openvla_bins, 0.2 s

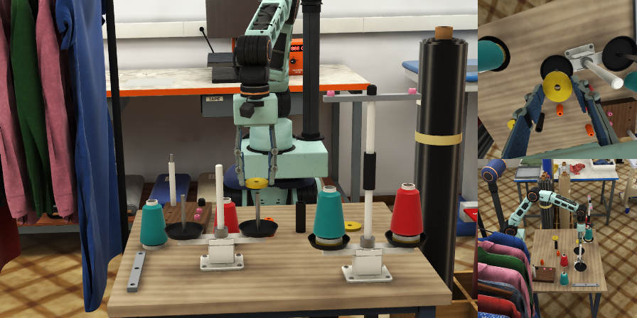R 40 36 1565, 3 96 27, -100 3 -2, 52. Base. Camera 656, -2 -97 -26

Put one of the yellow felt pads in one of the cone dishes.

128 128 128 128 128 128 94 128 128 128
